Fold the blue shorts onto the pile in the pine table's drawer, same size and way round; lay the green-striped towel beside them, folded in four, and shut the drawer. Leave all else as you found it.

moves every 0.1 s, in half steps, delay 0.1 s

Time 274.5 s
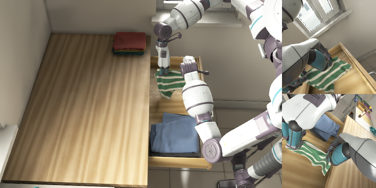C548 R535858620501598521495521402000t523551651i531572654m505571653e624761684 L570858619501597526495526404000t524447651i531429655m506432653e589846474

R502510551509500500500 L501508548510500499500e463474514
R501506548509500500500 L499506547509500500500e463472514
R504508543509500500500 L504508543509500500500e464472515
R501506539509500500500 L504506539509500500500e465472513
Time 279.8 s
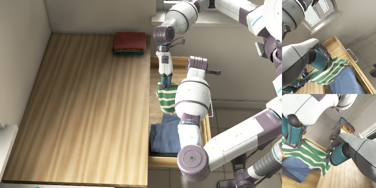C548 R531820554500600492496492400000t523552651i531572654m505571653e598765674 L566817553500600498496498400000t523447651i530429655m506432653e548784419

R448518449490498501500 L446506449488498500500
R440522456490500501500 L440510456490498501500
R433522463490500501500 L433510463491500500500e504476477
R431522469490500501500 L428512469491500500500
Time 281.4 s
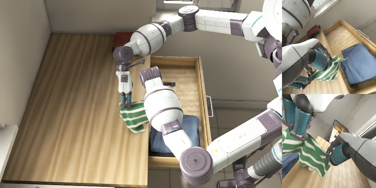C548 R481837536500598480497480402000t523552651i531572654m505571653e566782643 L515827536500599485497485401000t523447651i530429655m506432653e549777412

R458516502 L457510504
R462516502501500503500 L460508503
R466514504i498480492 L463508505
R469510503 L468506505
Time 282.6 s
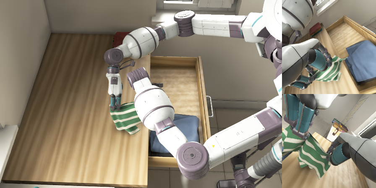C548 R470841537499598480498480402000t522552651i529572654m505571653e560784634 L502829537500599485497485401000t523447651i530429655m506432653e546777417

hold
hold
hold
hold
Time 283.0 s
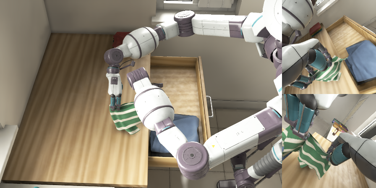C548 R470841537499598480498480402000t522552651i529573654m505571653e560784634 L502829537500599485497485401000t523447651i530429655m506432653e546777417

hold
hold
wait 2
R495504502 L496502500
R487508502 L490506501
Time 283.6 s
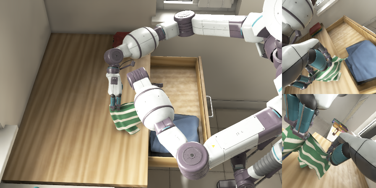C548 R470841537499598480498480402000t522552651i529573654m505571653e560784634 L502829537500599485497485401000t523447651i530429655m506432653e546777417

R483512502 L485510503
R480514503 L482514504
R477514504 L477514504
R476516503 L477516504
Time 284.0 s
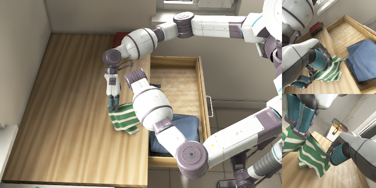C548 R467843538499598480498480402000t522552651i529573654m505571653e559785632 L500831537500599485497485401000t523447651i530429655m506432653e546778419

R474516502 L475516504
R473518503e482500474 L475518504
R471518502e482498474 L473518503
R470518504 L473518503
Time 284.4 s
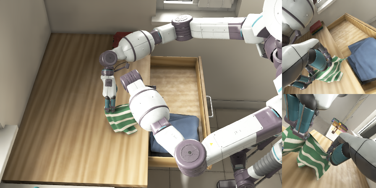C548 R462847538499598480498480402000t522552651i529573654m505571653e556786627 L495834538500599485497485401000t523447651i530429655m506432653e545780422

R473520503 L473518503
R473520503 L473516503e494498515
R473518503 L473516503
R474516502 L476516503
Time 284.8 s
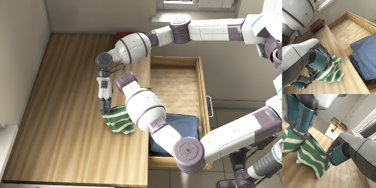C548 R456850539499598480498480402000t522552651i529573654m505571653e553787621 L489838539500599485497485401000t523447651i530429655m506432653e544781425

R476514503 L477514504
R480514503 L480512503
R482514504 L483510502
R485512503 L486510501
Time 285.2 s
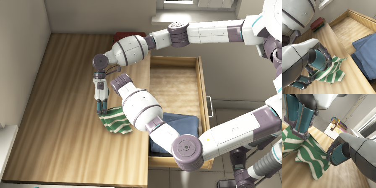C548 R451853539499598480498480402000t522552651i529573654m505571653e551787615 L484841539500599485497485401000t523447651i530429655m506432653e543781429

hold
hold
hold
hold
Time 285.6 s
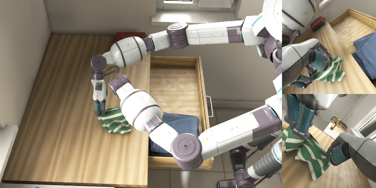C548 R449855540499598480498480402000t522552651i529573654m505571653e549788613 L482842539500599485497485401000t523447651i530429655m506432653e543782430

hold
hold
hold
R500504500 L502504501
R503508499503500499500 L504510500503500499500
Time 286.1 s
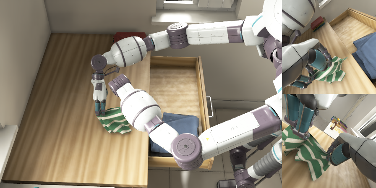C548 R450855540499598480498480402000t522552651i529573654m505571653e550788613 L482842539500599485497485401000t523447651i530429655m506432653e543782430

R504512500504500500500 L509516500504500500500
R504514500504500500500 L510520499504500500500
R507516499504500500500 L510522499504500500500
R507516499504500500500 L511524501504500500500
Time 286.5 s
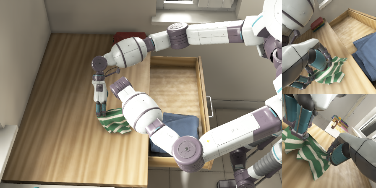C548 R450857540499598483498483402000t522552651i529573654m505571653e550788613 L484846540500599488497488401000t523447651i530429655m506432653e544784429

R509518500506500501500 L511526501504500500500
R508518502507500499500 L512528500506500501500
R509520500507500499500 L513530498507500499500
R507520499e499498502 L513528498507500499500
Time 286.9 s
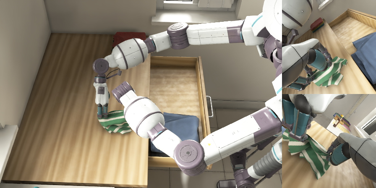C548 R452861540499599487498487401000t522552651i529572654m505571653e550789614 L486851540500600492497492400000t523447651i530429655m506432653e546789427

R510520499504500500500 L513530501507500499500e510516490
R511520501507500499500 L512530502
R511520501507500499500 L512528502504500500500
R509520500507500499500 L512528500507500499500
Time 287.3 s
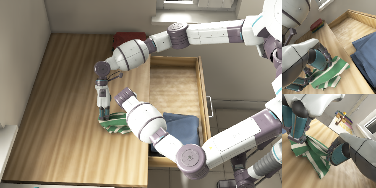C548 R454865540499600491498491400000t522552651i529572654m505571653e551789614 L489857540500600495497495400000t523447651i530429655m506432653e549792425

R507518499 L510526499
R508516498504500500500 L510526499506500501500
R509516500504500500500 L509524500504500500500
R508514502504500500500 L510524499504500500500
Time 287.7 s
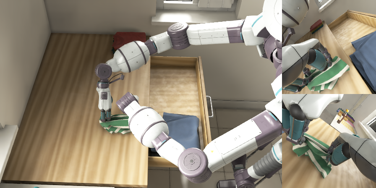C548 R456868540500600495497495400000t522552651i529572654m505571653e551789615 L491862540500600500497500400000t523447651i530429655m506432653e551796424

R504512500503500499500 L506516501504500500500
R504512500503500499500 L507516499
R503508499503500499500t502518493i501484495m501494498 Lt501483493i499516494m500505498
Rt500502499i501494498m501499500 Lt499498499i499507497m500499500
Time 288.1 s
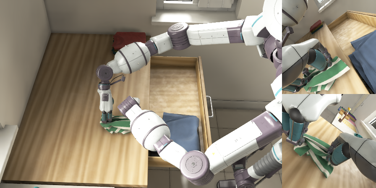C548 R457871541500600497497497400000t522552651i529572654m505571653e551790615 L492866540500600502497502400000t523447651i530429655m506432653e553800423

Rt499491502i501501500m500504501 Lt498510503i500498500m500494502
Rt498490502i500503500 Lt498512503i500497500m500493502
Rt499490502i500504501m500504501 Lt499512502i500495500m500494501
Rt500496501m500501501 Lt500505500i500498500m500498500
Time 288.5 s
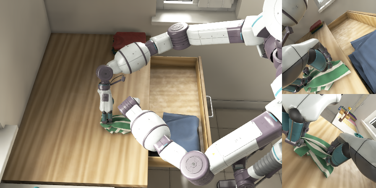C548 R457871541500600497497497400010t521543653i530573654m506574654e551790615 L492866540500600502497502400010t521456653i530427654m506426655e554800423

Ri500502501 Lt500501500
Ri500503501m500501500 Lt500501500i500498501m500499500
Rt500498499i500505500m500503499 Lt500502500i500497500m500497500
hold
Rt500498500
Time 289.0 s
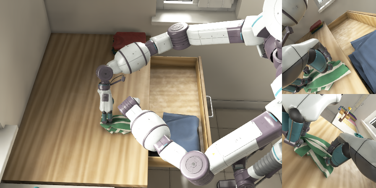C548 R457871541500600497497497400016t521540653i530577655m506576655e551790615 L492866540500600502497502400016t521460653i530424655m506424654e554800423

Rt500498500i500503499m500502500 Lt500501500i500499500m500499500
Rt500497500i500504499m500503500 Lt500503500i500497500m500497500
Rt500497500i500504500
hold
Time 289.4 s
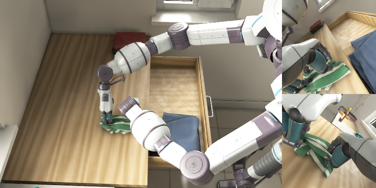C548 R457871541500600497497497400022t521537653i530581654m506579654e551790615 L492866540500600502497502400021t521462653i530422654m506421654e554800423

Rt500497500i499504501m500503500 Lt500502500i500499500m500499500
Rt500496500i499504500m500504500 Lt500504500i500496500m500497500
Rt500497500 Lm500497500
Ri500502500
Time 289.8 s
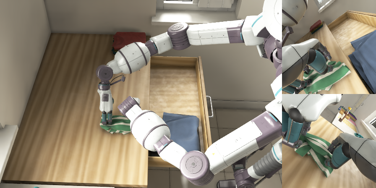C548 R457871541500600497497497400030t521534653i529585654m506583654e551790615 L492866540500600502497502400027t521466653i530419654m506418654e554800423

Rt500497500i501503500m500502500 Lm500499500
Ri501503500m500503500 Lt501503500i500497500m500497500
Lm500497500
Ri500501501
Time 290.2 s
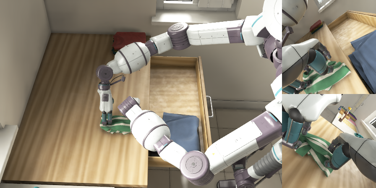C548 R457871541500600497497497400037t521530653i530589654m506586654e551790615 L492866540500600502497502400034t521469653i530415654m506415654e554800423

Rt501497500i500503501m500503500 Lm500499500
Rt501496500i500504500m500503500 Lt500504500i500497500m500496500
Ri500503500
Rt500498500
Rt500498500m500502500 Li500499500
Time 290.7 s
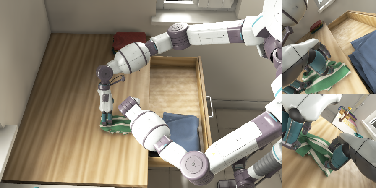C548 R457871541500600497497497400044t522527653i530592655m506589654e551790615 L492866540500600502497502400042t521473653i530411654m506410655e554800423

Rt500496500i500501500m500504500 Lt500504500i500496500m500497500
Rt500497500
hold
R500498500 Lt500501500
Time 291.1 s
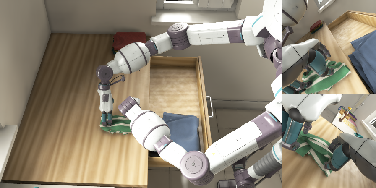C548 R457871541500600497497497400050t521523653i530593655m506593654e551790615 L492866540500600502497502400050t521477653i530407654m506407655e554800423

R500490500500506500500 L500490500500496500500
R500480500500510500500 L500478500500492500500
R501470503500516500500 L500468496500490500500
R502464505500518500500 L502464492500488500500
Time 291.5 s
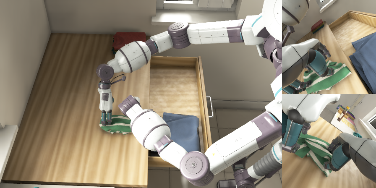C548 R457868541500600497493497400050t521523653i530594655m506593654e552789617 L492863541500600502501502400050t521477653i530407654m506407655e553799422

R502462508500522500500e510474540 L502462485500486500500e500478470
R501458510500522500500 L502460480500486500500
R502458517500524500500 L501462469498484499500
R503458524500526500500 L502468463498484499500
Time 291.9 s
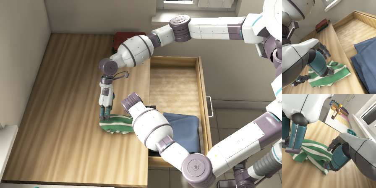C548 R457860543499600498478498402050t521523653i530594655m506593654e554785624 L492855537500600502510502401050t521477653i530407654m506407655e554795417

R504462530501526498500 L503472458498484499500
R501466535501526498500 L503478454500484500500
R501474539500526500500 L502484451500484500500
R503480540500524500500 L503492454498484499500
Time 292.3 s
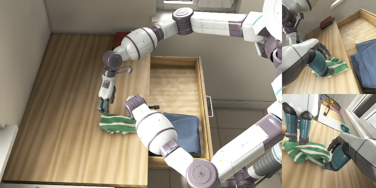C548 R458853549500600499460499408050t521523653i530594655m506593654e558780633 L493850528499600501522501402050t521477653i530407654m506407655e557792408

R504486539500522500500e521478537 L503494458498486499500e516486463
R502492538500520500500 L502496460498488499500
R502496533502516501500 L500498466500490500500
R502498526501514498500 L502502471500490500500
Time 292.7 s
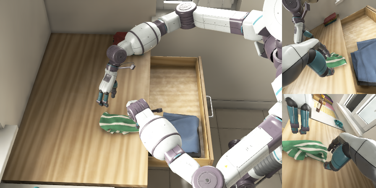C548 R458850557500600499447499415050t521523653i530594655m506593654e562776641 L493849520500600500531500405050t521477653i530407654m506407655e561790400

R501498514 L502500485
R501498507500504500500
hold
hold
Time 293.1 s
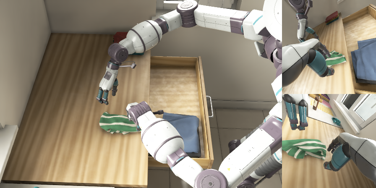C548 R459850559500600500442500418050t521523653i530594655m506593654e564775643 L493849517499600500534501406050t521477653i530407654m506407655e563790397

hold
R509500496500496500500t500504500i500496500m500497500 L503502495t500503500i500497500m500496500
R519502495500494500500i500495500m500495500 L504504489t500505500i500495500m500495500
R527502492500490500500t500504500 L506506485
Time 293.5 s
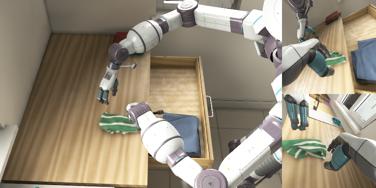C548 R460850559500600500444500417046t522525653i530591655m506592654e564775644 L494849516500600500534500406054t521479653i530405654m506405655e563790397

R533502491500490500500t500507499i500495499m500499500 L509504484
R535504490498488499500t500499500i500499500m500499500 L510504482
R539506487497488501500t500501500i500498500 L512506479
R540508486497486501500t500498500i500501500e513502514 L510508478
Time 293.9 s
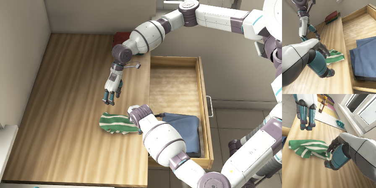C548 R466851557500600499450499413039t522529653i530587655m506589654e566775646 L495850513499600500534500406060t521482653i530402654m506402655e565790394

R544510483500484500500t500499500 L512508479
R544514483500484500500 L512506479
R545520481498484499500 L511506476
R542524482498484499500 L510506478
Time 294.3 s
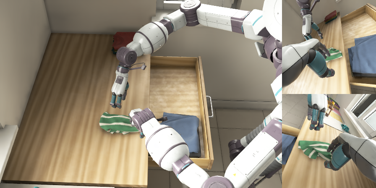C548 R475853554499600499459498409040t521528653i530588654m506588654e569776649 L498852509499600500534500406060t521482653i530402654m506402655e568790390

R538528480498484499500 L508506482
R534534480497484501500 L506504485
R529538481497484501500 L505504487
R524542486498488499500e501516494 L504502493
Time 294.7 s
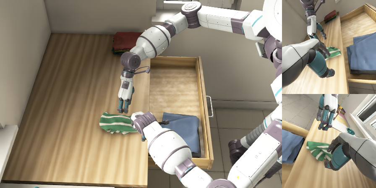C548 R482859550499600497470497405040t521528653i530588654m506588654e571780649 L499853505500600500534501406060t521482653i530402654m506402655e571790387

R518542487
R514542492500498500500
R510542494
R506540497
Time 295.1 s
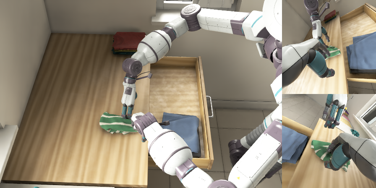C548 R486868548499600497474497404040t521528653i530588654m506588654e571784648 L500853504500600500534500406060t521482653i530402654m506402655e572790386

R502534496
R501532498
R500526500
R500516500
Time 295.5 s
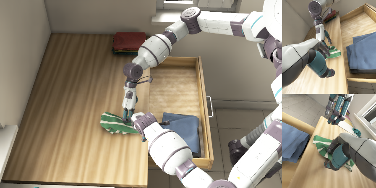C548 R487874547499600496474496404040t521528653i530588654m506588654e572788646 L500853504500600500534500406060t521482653i530402654m506402655e571790386

Rm500501501
hold
Ri500501501m500502502
hold
Rt500502500i500499500m500500501
R500508500t500505500i500497499
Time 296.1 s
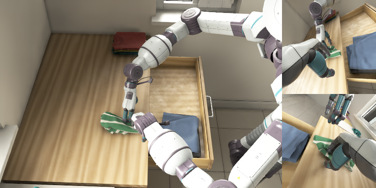C548 R487875547498600496474495404039t521528653i530587655m506587654e572789646 L500853504500600500534500406060t521482653i530402654m506402655e571790386

R499508497t500500501i500498500
R499508497t500502501m500498501
R499506497t500501500m500501501
R499506497t501511498i500495499m500498500
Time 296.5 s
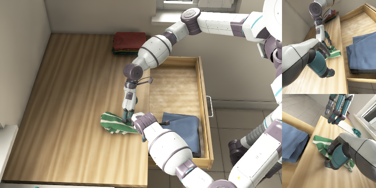C548 R486875546498600496474495404034t521530653i530584654m506584653e572789646 L500853504500600500534500406060t521482653i530402654m506402655e571790386

R499506497501500498500t500502500i500499500m500500501
R499506497t500502500i500497500m500498501
R499506497t499501501i500497501m500498502
R499506497m500498501
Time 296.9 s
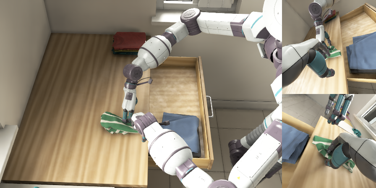C548 R486875546498600496474495404026t522535653i530581654m506581653e571789645 L500853504500600500534500406060t521482653i530402654m506402655e571790386

R499506497t500504500i500496500m500497501
R499508497t501507498i500495499m500499500
R499508497500500500500t502519494i500488496m500495499
R499506497t503528489i499482493m500492497
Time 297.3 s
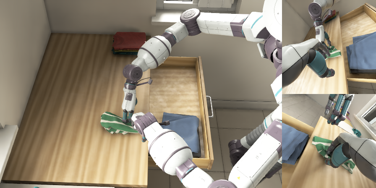C548 R486875545498600496474495404017t522539653i530576654m506577653e571789644 L500853504500600500534500406060t521482653i530402654m506402655e571790386

R499506497t503525490i499483493
R500504496m500495499
R500502496t502517493i500486495
R500502496t503518493m500498500
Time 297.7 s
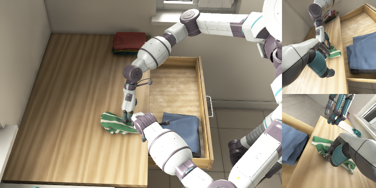C548 R486875544498600495474495404000t522553649i529569652m506569651e571790644 L500853504500600500534500406060t521482653i530402654m506402655e571790386

R497502496498500499500t503519492i500484494m500497499
R497502496i500483494m500497499
R499504497t503519492
Rt503520491i500482493m500497499
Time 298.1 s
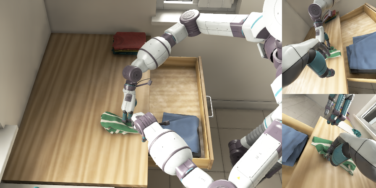C548 R485875543499600495474495404000t522554649i529569653m506567650e570790643 L500853504500600500534500406060t521482653i530402654m506402655e571790386

Rt503521491
Ri500482493m500497500
hold
Rt502522490i499481492m501497499
Rm501497499
hold
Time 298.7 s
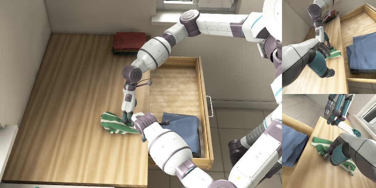C548 R485875543499600495474494404000t523554650i530568654m506565651e570790643 L500853504500600500534500406060t521482653i530402654m506402655e571790386

Rm500497499
Ri500481492
R500502500e496492500
R500498500500502500500
R501490503501504498500t502523490
R502484505501506498500
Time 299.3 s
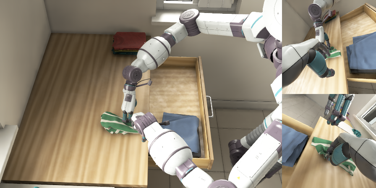C548 R485875543498600495474494404000t523553650i531568654m506565651e570789644 L500853504500600500534500406060t521482653i530402654m506402655e571790386

R500476509502508501500i498480492m500496499
R502476513502510501500
R502474517501510498500m500496498
R505476521501510498500t504524489i501479491
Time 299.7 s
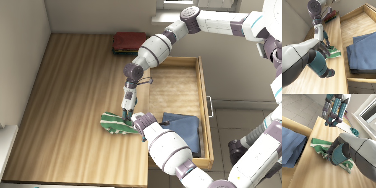C548 R486871545498600496469496405000t521554650i528568654m506564651e571786646 L500853504500600500534500406060t521482653i530402654m506402655e571790386

R504478523501512498500
R505480528501512498500
R506482531501512498500
R507484533503512499500
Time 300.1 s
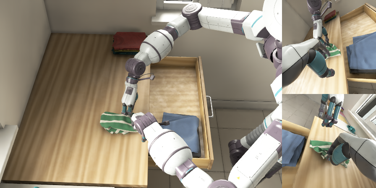C548 R486866549499600497461497408000t521554650i527568654m506563651e573783650 L500853504500600500534500406060t521482653i530402654m506402655e572790386

R508488532503514499500
R508490532503514499500e519480524
R507492533501512498500e519480524
R505490532500510500500
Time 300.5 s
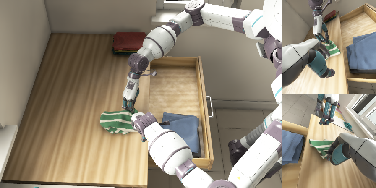C548 R488864556500600499453499412000t521554650i527568654m506563651e577779655 L500853504500600500534500406060t521482653i530402654m506402655e572790386

R506492531500510500500
R506494526503510499500
R504496525503510499500
R505496521501508498500
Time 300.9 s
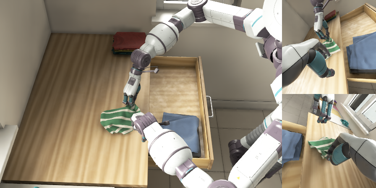C548 R489862562500600499447499415000t521554650i527568654m506563651e581777660 L500853504500600500534500406060t521482653i530402654m506402655e571790386

R505498516500506500500
R503500511500504500500
hold
R499500502
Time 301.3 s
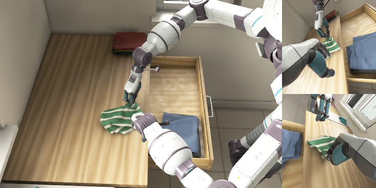C548 R490861565500600500443500418000t521554650i527568654m506563651e583776662 L500853504500600500534500406060t521482653i530402654m506402655e571790386

hold
hold
hold
R502490496500504500500 L499500493500496500500
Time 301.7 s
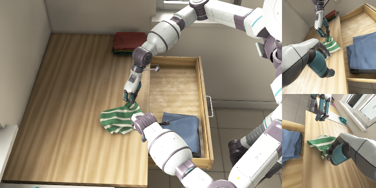C548 R490861566500600500443500418000t521554650i527568654m506563651e583776662 L500853504500600500534500406060t521482653i530402654m506402655e571790386

R501480494500506500500 L500500484500492500500e507490488
R500470491500508500500 L502498476500488500500
R502466488500510500500 L502498471500486500500
R503464486500512500500 L501500469500484500500
